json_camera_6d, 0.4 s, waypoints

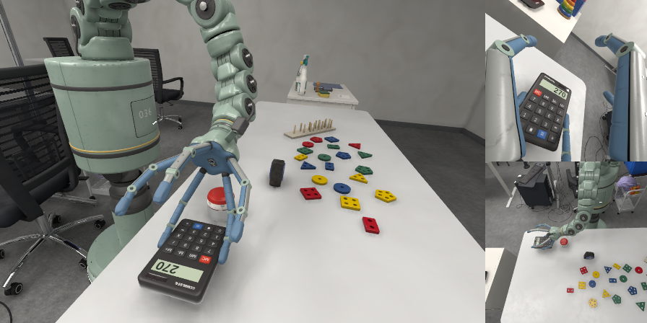R -90 99 344, -25 73 -64, -90 6 43, 165, tips 0 -89 191, 84 -27 192, 52 71 192, -53 73 191, -87 -28 191. Camera 365, 4 -89 -45
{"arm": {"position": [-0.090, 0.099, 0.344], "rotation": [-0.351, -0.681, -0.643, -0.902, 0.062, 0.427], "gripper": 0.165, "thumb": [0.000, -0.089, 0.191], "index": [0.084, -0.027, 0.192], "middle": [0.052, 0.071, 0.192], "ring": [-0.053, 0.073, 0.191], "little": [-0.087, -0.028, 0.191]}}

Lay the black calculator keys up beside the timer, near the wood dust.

{"arm": {"position": [-0.098, 0.135, 0.346], "rotation": [-0.345, -0.683, -0.644, -0.907, 0.064, 0.417], "gripper": 0.150, "thumb": [0.000, -0.088, 0.191], "index": [0.084, -0.027, 0.192], "middle": [0.052, 0.071, 0.192], "ring": [-0.035, 0.049, 0.195], "little": [-0.058, -0.019, 0.195]}}
